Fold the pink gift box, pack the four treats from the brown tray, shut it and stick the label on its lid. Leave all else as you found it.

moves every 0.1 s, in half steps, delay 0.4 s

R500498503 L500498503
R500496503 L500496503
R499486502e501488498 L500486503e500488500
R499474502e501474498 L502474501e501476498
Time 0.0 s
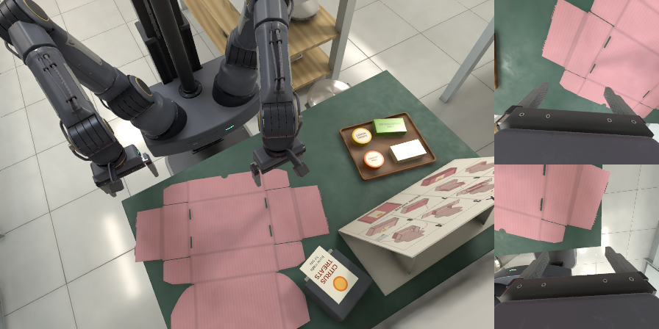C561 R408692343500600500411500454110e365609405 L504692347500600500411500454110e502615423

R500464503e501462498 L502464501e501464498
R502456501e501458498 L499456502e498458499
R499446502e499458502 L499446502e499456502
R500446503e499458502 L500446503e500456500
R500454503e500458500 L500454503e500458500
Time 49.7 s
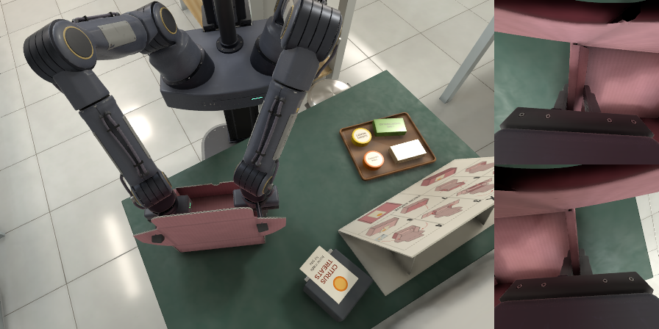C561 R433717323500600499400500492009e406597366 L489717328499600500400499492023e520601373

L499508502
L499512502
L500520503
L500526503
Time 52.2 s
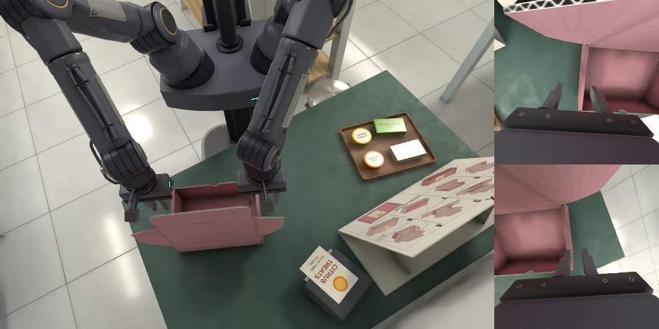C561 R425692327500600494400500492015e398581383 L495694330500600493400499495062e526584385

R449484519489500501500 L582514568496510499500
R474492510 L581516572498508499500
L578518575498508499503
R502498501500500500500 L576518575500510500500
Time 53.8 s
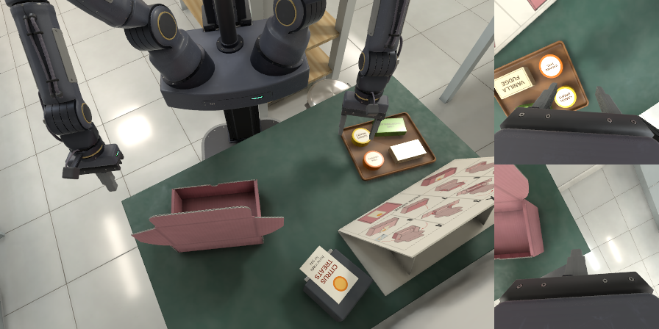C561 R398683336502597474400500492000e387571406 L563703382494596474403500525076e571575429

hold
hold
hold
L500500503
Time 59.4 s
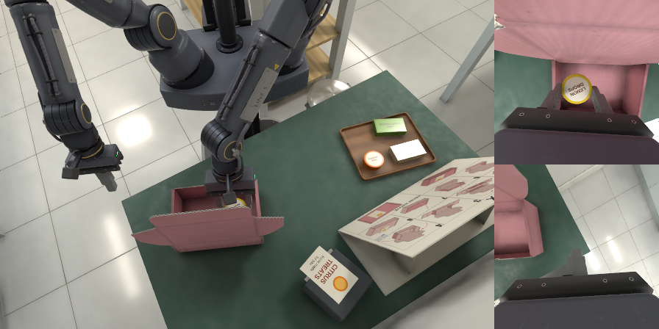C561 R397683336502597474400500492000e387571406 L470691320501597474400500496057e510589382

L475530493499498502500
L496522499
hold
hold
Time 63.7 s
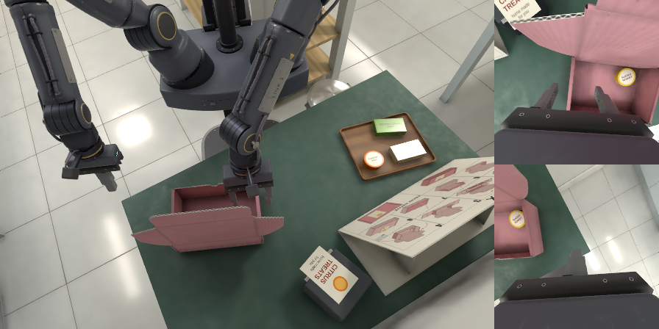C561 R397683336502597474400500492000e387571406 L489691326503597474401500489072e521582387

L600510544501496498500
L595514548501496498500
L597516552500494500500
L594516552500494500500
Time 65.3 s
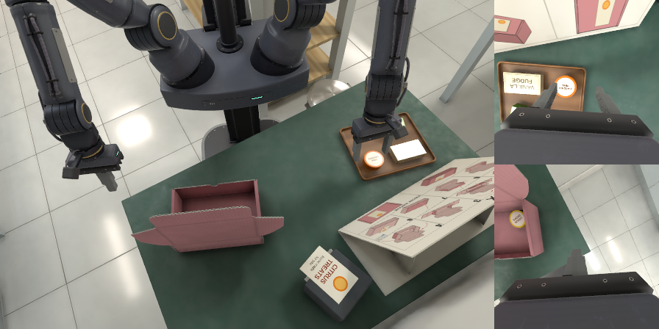C561 R398683336502597474400500492000e387571406 L571704364506597475403500476075e564576413

hold
hold
hold
hold
L497500500
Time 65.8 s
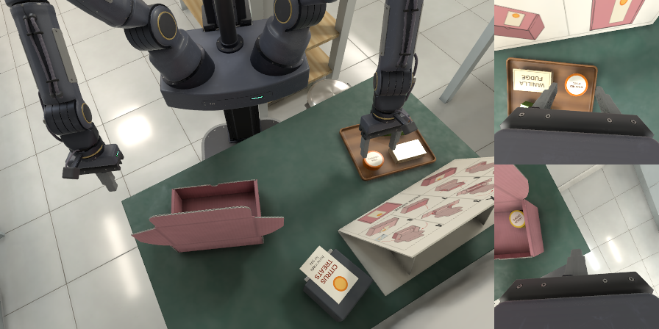C561 R398683336502597474400500492000e387571406 L575705367506597475403500475075e568578416

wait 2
L500498503
hold
L500506503500500500497
L500522503500500500497
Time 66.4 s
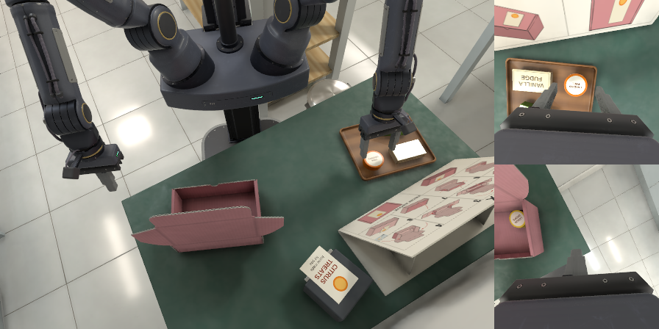C561 R398683336502597474400500492000e387571406 L575705367506597475403500475075e568578416

L499536502
L500542500
L502538501500500500497
L500532503
L500522503498500499497
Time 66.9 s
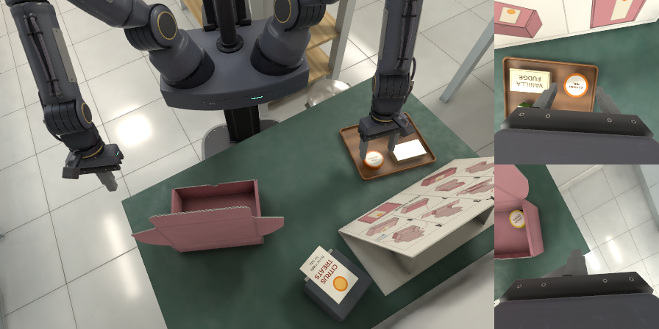C561 R398683336502597474400500492000e387571406 L575708367506597475403500474074e568579414

hold
hold
hold
L499498502500500500497
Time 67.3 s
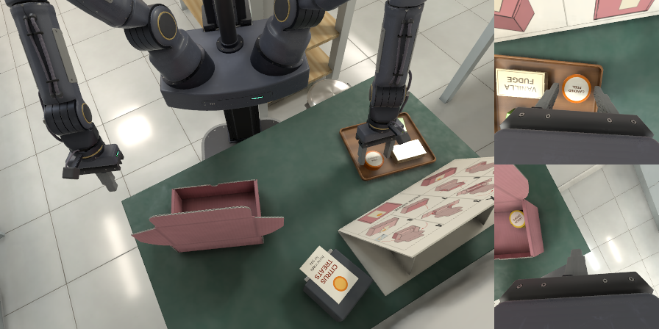C561 R398683336502597474400500492000e387571406 L575716367506597475403500475066e567584405

hold
L499498502500500500497
hold
L500500503500500500497
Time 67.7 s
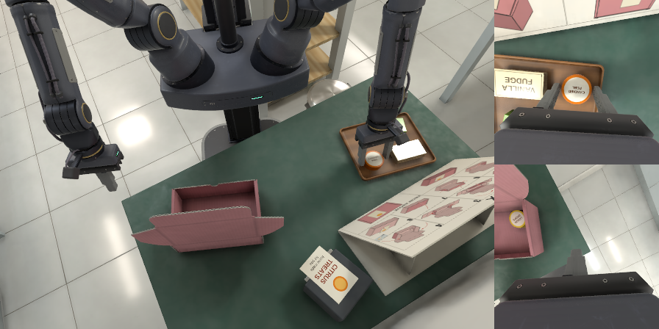C561 R398683336502597474400500492000e387571406 L575717367507596475403500475063e566584402

hold
L500500503500500500497
hold
L500486503
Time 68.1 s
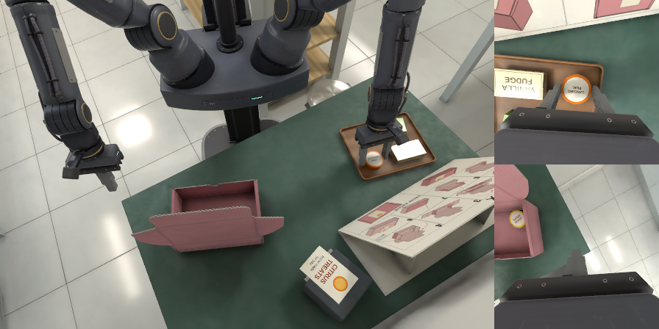C561 R398683336502597474400500492000e387571406 L575716367507597475403500475058e566584402

L499462502
L492434497e514464572
L480412489e506456586
L459418478500502500500
R499500502 L427444463500506500500
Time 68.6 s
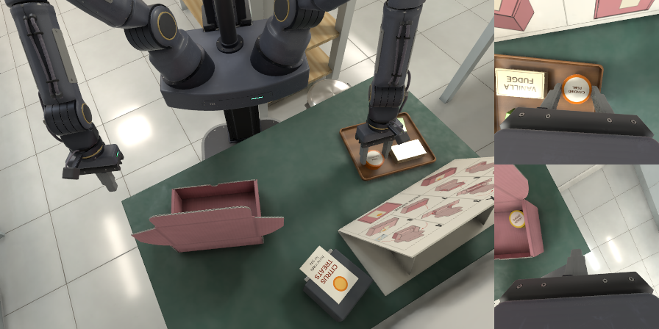C561 R398683336502597474400500492000e387571406 L575715367507597475403500475057e566584404

L407468449500506500500
L403482446500504500500
L401488447500506500500
L401488447499506502500
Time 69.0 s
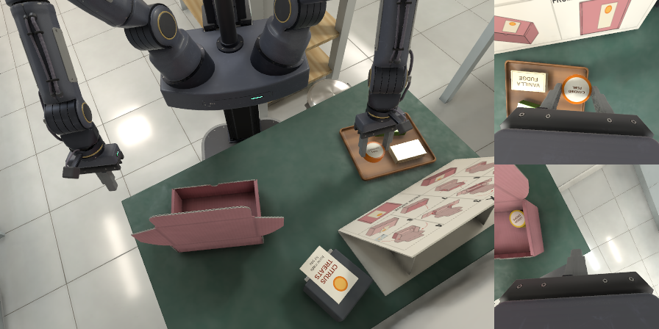C561 R398683336502597474400500492000e387571406 L569698364506597475403500476057e566575418

L405488450499504502500
L401488447499506502500
L400488449500506500500
L401488454500506500500
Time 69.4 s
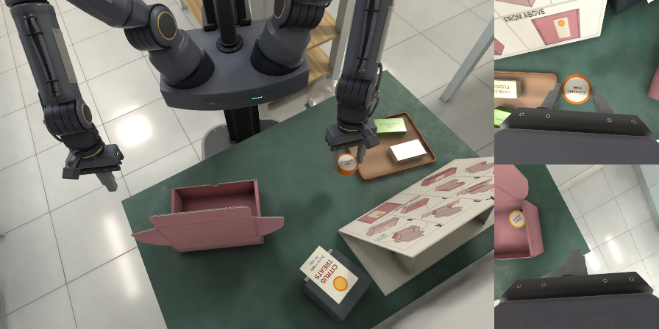C561 R397684336502597474400500492000e387571406 L548695352506597475402501480057e556573411

L399490460
L397492466499504502500e451516461
L393494471499506502500e450518463
L392494478e442518467
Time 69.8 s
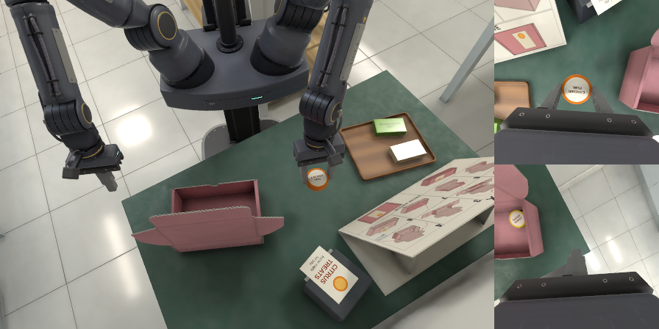C561 R397684336502597474400500492000e387571406 L526692340504597475401500483057e546575401

L390496484500504500500e437516470
L392498491e434518473
L388500496499504502500e431520478
L388500500e430520482
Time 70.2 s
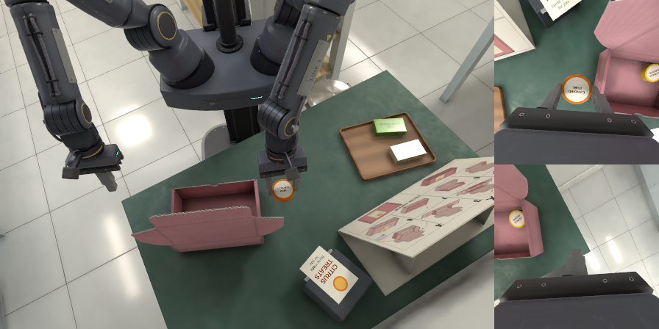C561 R397684336502597474400500492000e387571406 L503691333503597474401500487057e535578393

L389498501e430524482
L392498501500504500500
L393502502
L392504501
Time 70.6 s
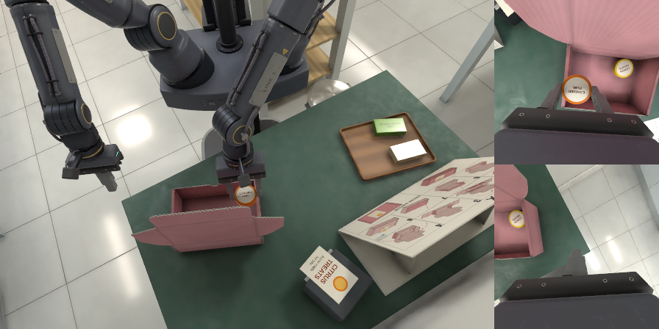C561 R397684336502597474400500492000e387571406 L479691331503597474401500489057e521581388

L415512501499502502500
L458528502
L486530502
hold
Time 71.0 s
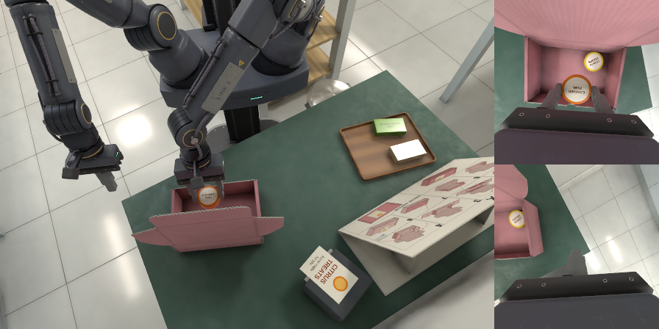C561 R397684336502597474400500492000e387571406 L455692331502597475400500491057e506587385

hold
hold
hold
hold
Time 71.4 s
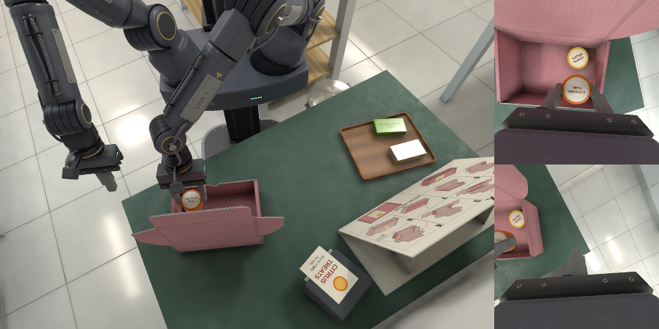C561 R397684336502597474400500492000e387571406 L446697331502597474400500492057e496593383

L503498502
L505498504
hold
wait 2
L502516501
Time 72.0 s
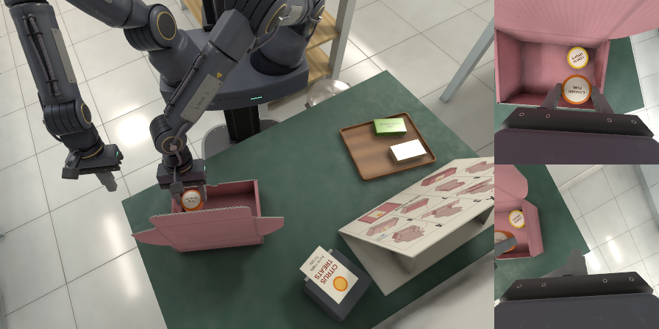C561 R397684336502597474400500492000e387571406 L446697331502597474400500492057e496593383

L502534501
L502554501
L502564501
L502562501e482540481
L502552501e487536484
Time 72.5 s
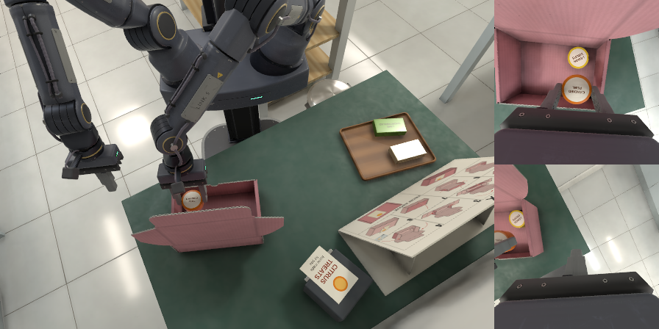C561 R397684336502597474400500492000e387571406 L447699331502597474400499492057e495594382

L503536502e490526490
L502524504498500499507
L502510501
L500504503500500500500
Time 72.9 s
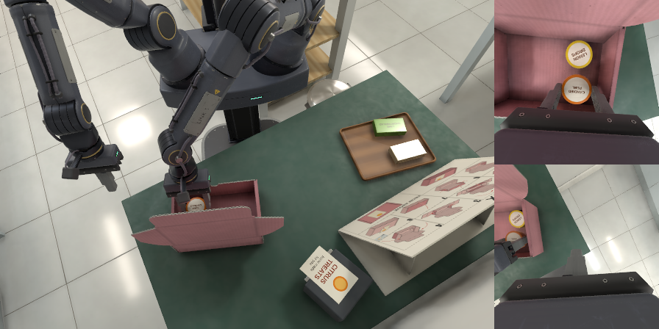C561 R397684336502597474400500492000e387571406 L446711331502597474400500492057e492600380

hold
hold
L502498501
L502494501
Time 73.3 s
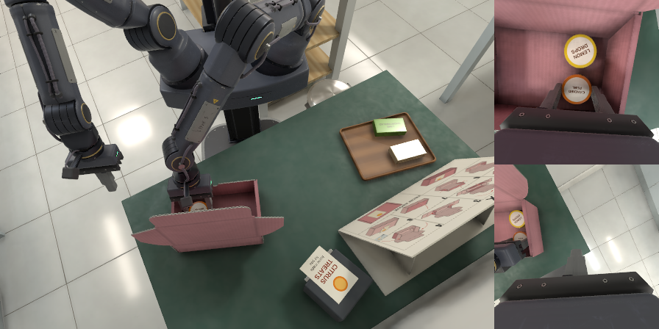C561 R397684336502597474400500492000e387571406 L447717331502596474400500492057e490604379

L500472503
L501446506
L502416507
L509402507500500500505
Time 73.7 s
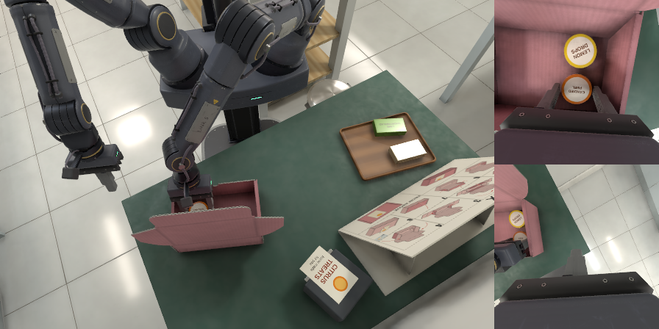C561 R397684336502597474400500492000e387571406 L447717331502597474400500492064e490604379

L533408506
L562426506500502500513
L590460503e574460510
L607484501500500500519e579470507
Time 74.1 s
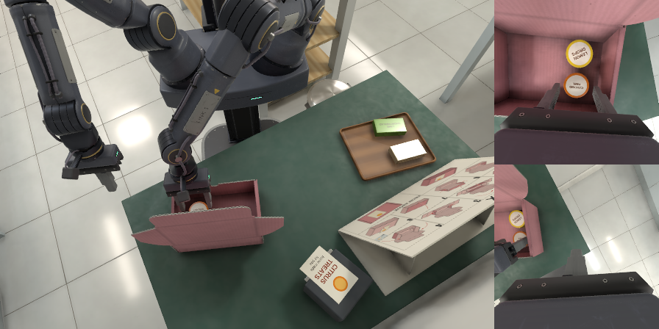C561 R397684336502597474400500492000e387571406 L447707332502597474400500492064e493597381

L612496500
L612498500501502498508
L611498502
L614498504500500500506
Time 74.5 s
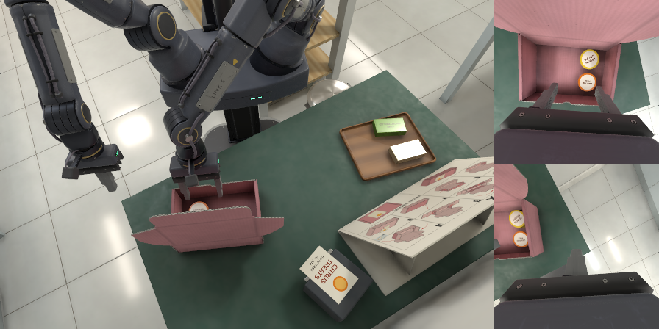C561 R397684336502597474400500492000e387571406 L458691332502596474400500493077e506586386

L611498509
L611500514500502500504
L609504523
L605506532500502500503
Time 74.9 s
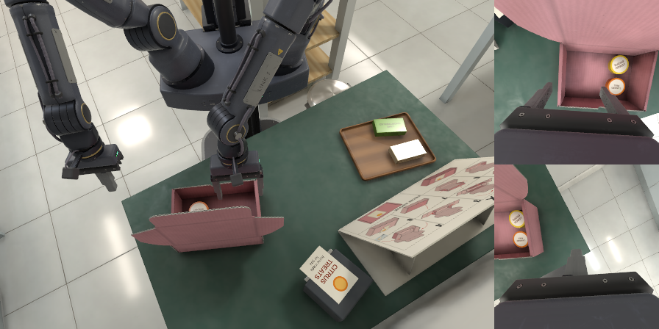C561 R397684336502597474400500492000e387571406 L482691332502597474400500493094e522581388

L602506542
L600508551e559488539
L595510560500502500500e555490544
L590512567e546490545
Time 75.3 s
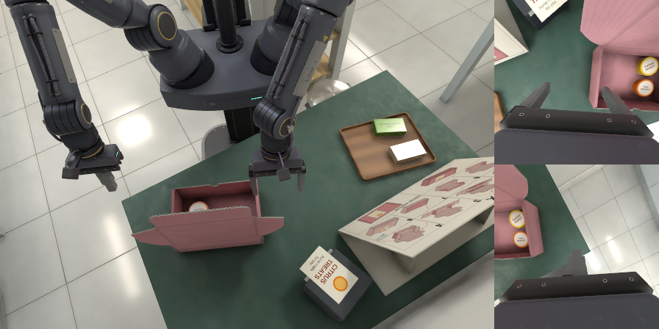C561 R397684336502597474400500492000e387571406 L506691334501597474400500494104e536578394

L586514568e541490545
L586514568501502498500e541492545
L586514568e539496547
L586514571e541498551
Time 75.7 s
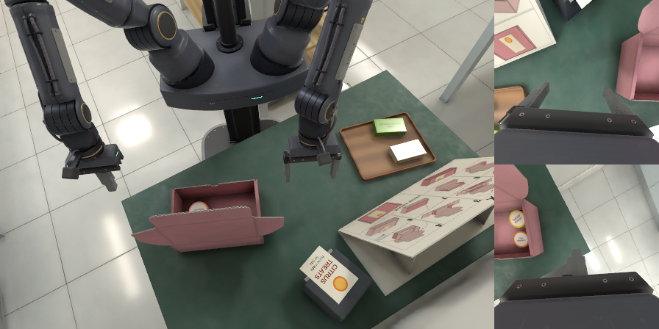C561 R397684336502597474400500492000e387571406 L529694346500597474400499496107e551574405

L586514571500502500500
L585514570
L585514567
L583514569500502500500
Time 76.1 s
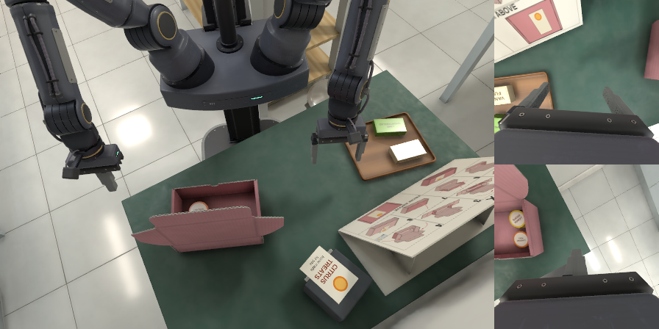C561 R397684336502597474400500492000e387571406 L548697361501597474400500497107e560573416

L586512571
L588512570
L586514571501502498500
L583514569
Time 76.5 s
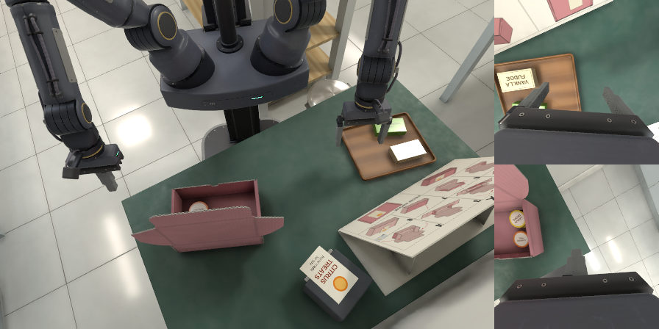C561 R397683336502597474400500492000e387571406 L566700375500597474400499498107e570574429

L563510553
L546506539
L522502520
hold
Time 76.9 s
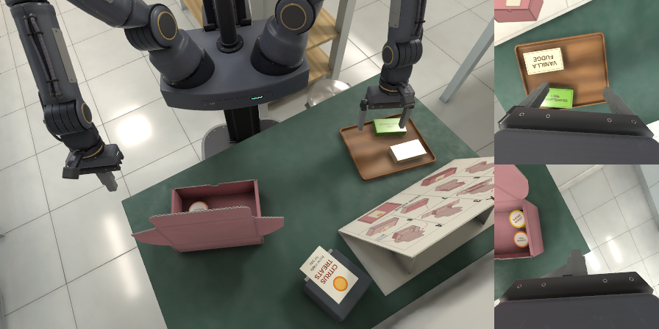C561 R398683336502597474400500492000e387571406 L584703390500597474400500500107e578578443

hold
hold
hold
hold
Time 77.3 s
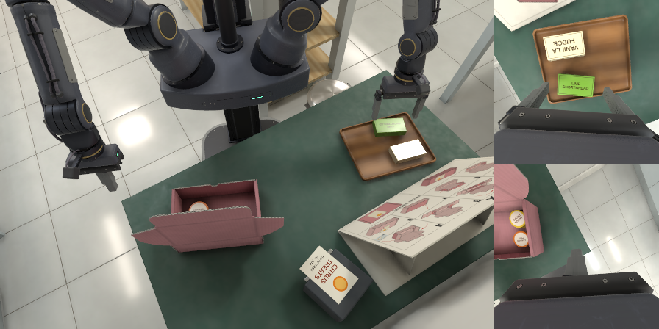C561 R398683336502597474400500492000e387571406 L593704396500597474400500500107e580580449

L498500503
hold
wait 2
L499514502500500500497
L499532502
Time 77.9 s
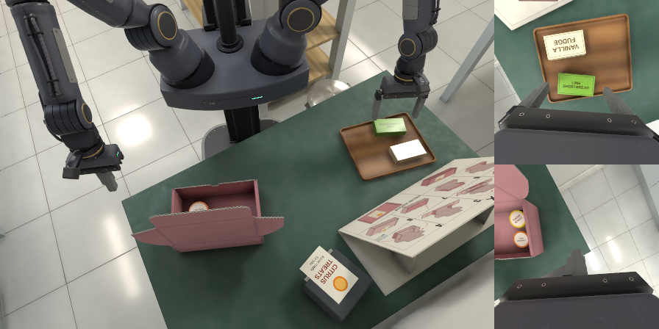C561 R398683336502597474400500492000e387571406 L593705396500597474400500500107e580580448

L500540503
L500540503
L500536503498500499497
L500528503
L500514503500500500497
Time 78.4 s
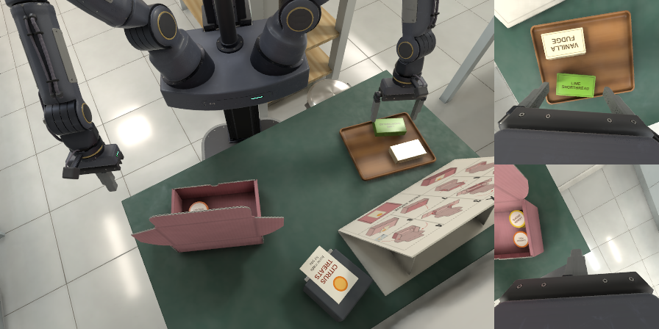C561 R398683336502597474400500492000e387571406 L592708396500597474400500500107e582582446

L499504502
hold
L499498502500500500497
hold
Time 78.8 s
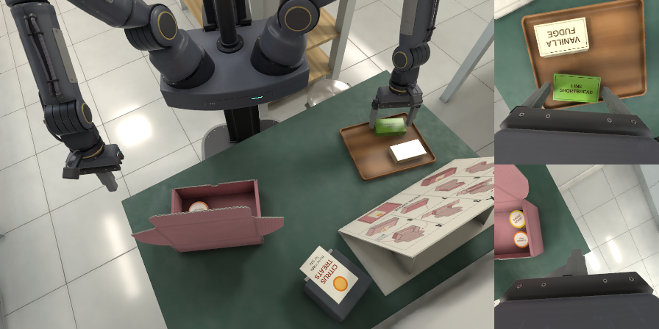C561 R398683336502597474400500492000e387571406 L593716397500597474400500500101e587587442

L499498502500500500497
hold
L499498502500500500497
hold
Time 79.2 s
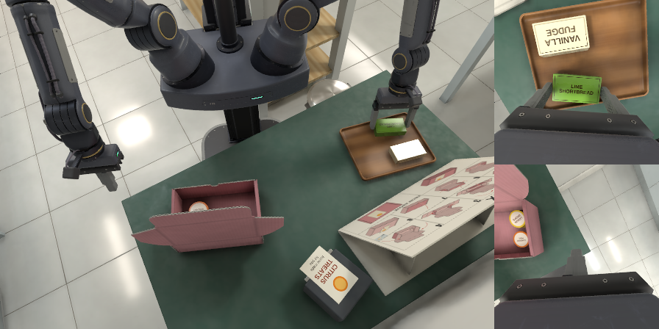C561 R398683336502597474400500492000e387571406 L593717397500597474400500500095e587588441

L499498502500500500497
hold
L500494503
L500474503
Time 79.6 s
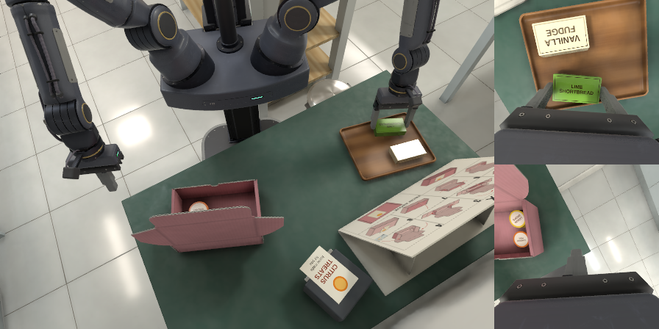C561 R398683336502597474400500492000e387571406 L593717397500597474400500500090e587588441

L497448500
L486422492498498499497
L472412480
L447430460
L428462443e468474469
L415480433
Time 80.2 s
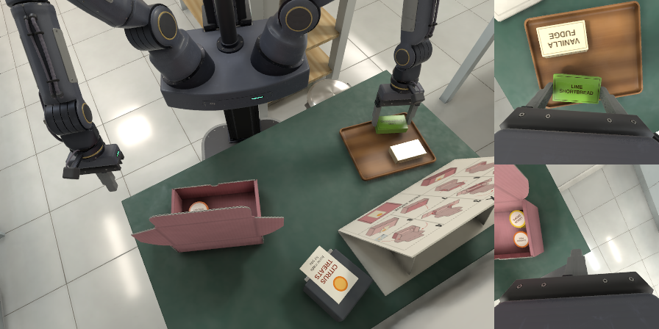C561 R398683336502597474400500492000e387571406 L593711397500597475400500500089e584584445

L414490434500498500500
L413492433
L413490433499498502500
L413490433499498502500
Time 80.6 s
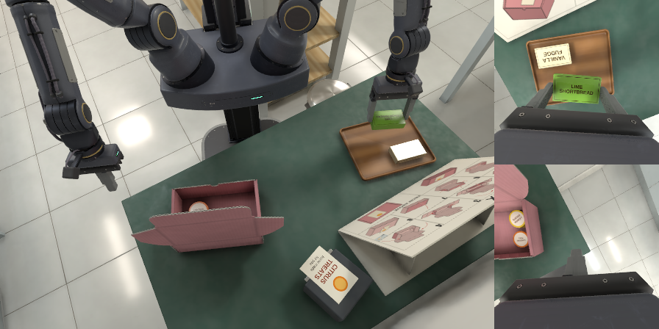C561 R397683336502597474400500492000e387571406 L580697386501597474400500499089e572573441

L412490430499498502500
L411490432
L411490432500498500500e478512434
L413492433
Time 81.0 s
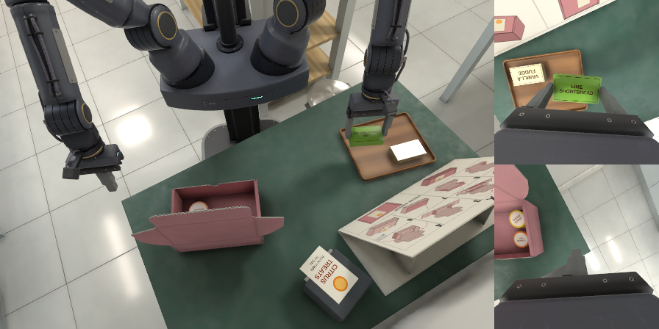C561 R398683336502597474400500492000e387571406 L562695372501597474400500498089e567573428

L415492433499498502500
L413490433499498502500
L413490436
L410490436
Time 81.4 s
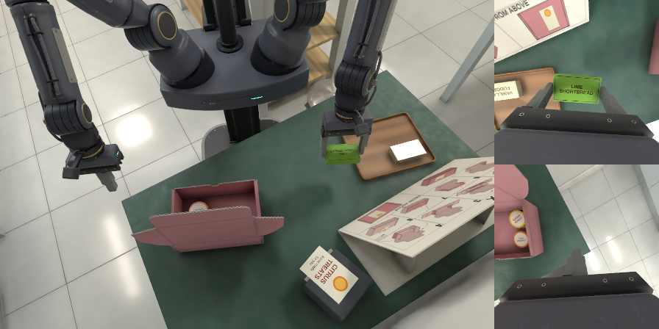C561 R397683336502597474400500492000e387571406 L545694359501597474400500497089e563574417

L409492438499498502500
L408494442
L407496447500498500500e448530443
L403496448e444534445
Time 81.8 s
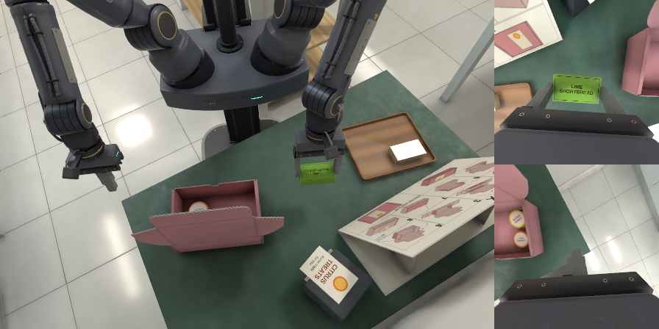C561 R397684336502597474400500492000e387571406 L526692344501597474400500495089e556578403

L401496452497498500500e439534449
L401498457497498500500
L401500460
L403504461
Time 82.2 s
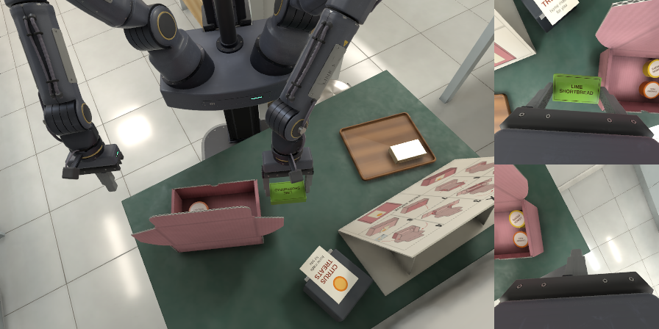C561 R397684336502597474400500492000e387571406 L506691331501597475400500494089e545583391

L408508465500498500500
L441520478
L475530493
L497522500
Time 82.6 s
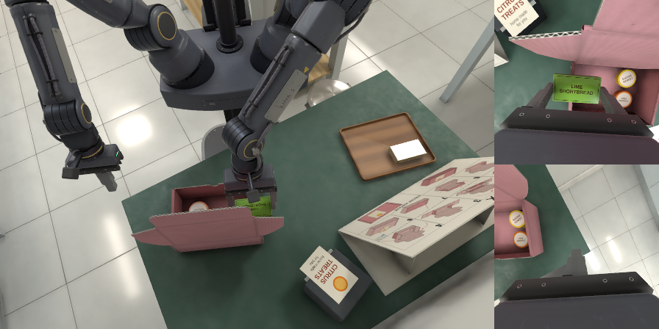C561 R397684336502597474400500492000e387571406 L485691321502597474400500493089e531590381

hold
hold
hold
hold
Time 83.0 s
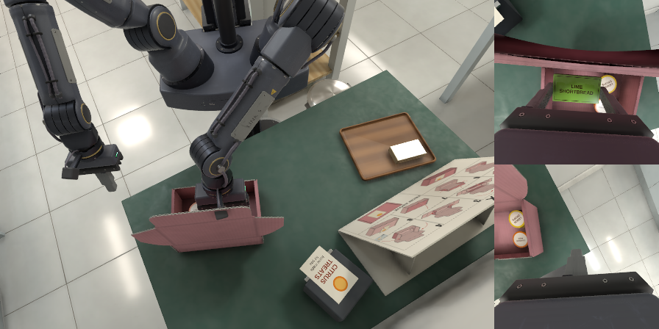C561 R397684336502597474400500492000e387571406 L471696316503597475400500492089e520597375

L502498501
L502508501
L502524501
L502544501
L503560502e492536481
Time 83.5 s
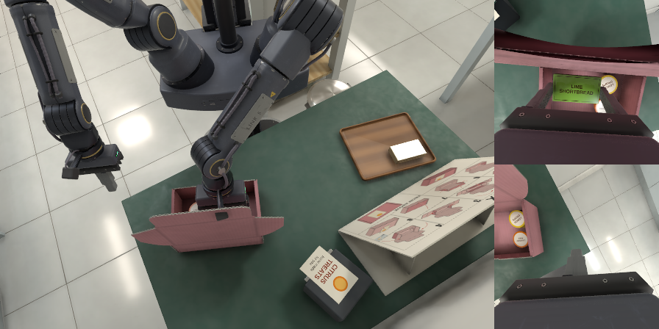C561 R397684336502597474400500492000e387571406 L471697316502597474400500492089e519598375

L502564501e491540480
L502554501e490534484
L500544503
L500530503
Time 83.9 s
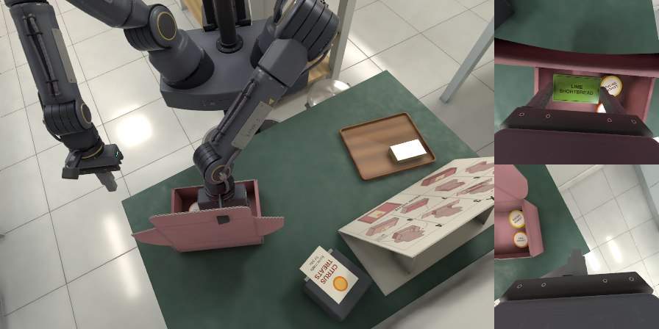C561 R397684336502597474400500492000e387571406 L471704316502597474400500492089e518600373

L500518503500500500507
hold
hold
hold
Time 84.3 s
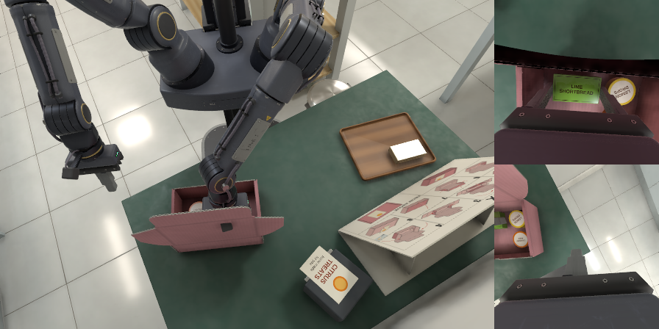C561 R397684336502597474400500492000e387571406 L471715316502597474400500492089e516608370

hold
hold
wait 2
L503486502
L502460504
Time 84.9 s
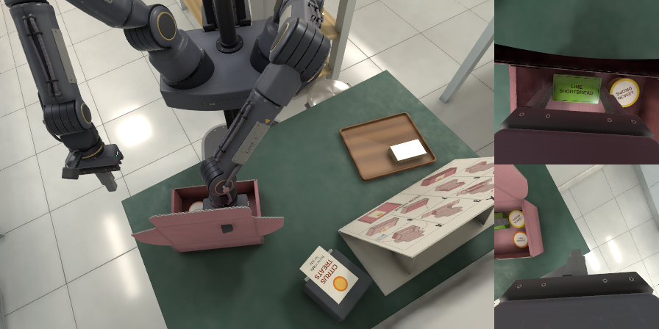C561 R397684336502597474400500492000e387571406 L471717316502597475400500492095e515609369

L501430506
L501408508
L514404514
L541416522500498500500e551444533
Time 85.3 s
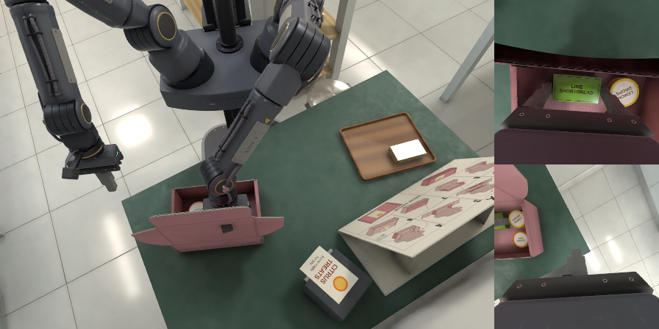C561 R397684336502597474400500492000e387571406 L471716316502597475400500492096e515609369

L570442530500498500505
L592474535500496500500
L603492538500496500507
L604498539500496500500
